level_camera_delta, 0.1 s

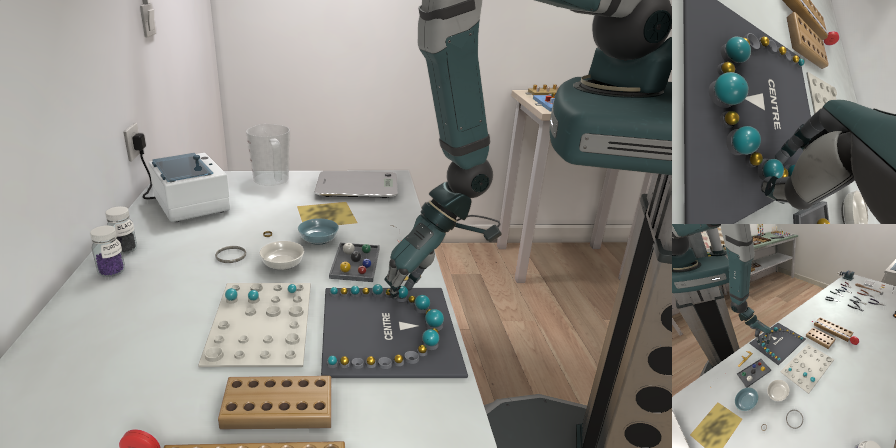R 115 541 827, -14 95 27, -77 6 -63, 10, tips 15 28 124, 15 63 126, 7 44 66. Camera 570, 0 44 90, 100 1 0

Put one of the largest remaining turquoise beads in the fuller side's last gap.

R500500500500500500505t500496500i500504500m500500500
